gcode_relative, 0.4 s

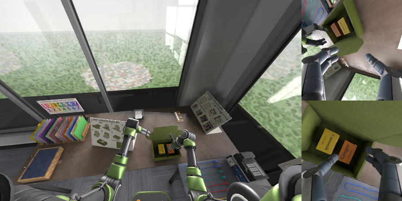R 493 -202 139, 36 6 -93, 58 -80 17, 66, tips 0 -42 145, 12 42 147, -12 41 146. L 550 39 229, 7 -57 -82, 44 76 -49, 65, tips 0 42 145, 12 -40 146, -12 -41 147. Base. Camera 117 -2 1030, 73 -2 -69, -2 -100 0

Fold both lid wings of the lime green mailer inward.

T1 G91 G1 X4.3 Y-19.0 Z16.8 A-6.4 B-8.9 C24.7 S66.1
T2 G91 G1 X0.0 Y0.0 Z0.0 A0.0 B0.0 C0.0 S66.1
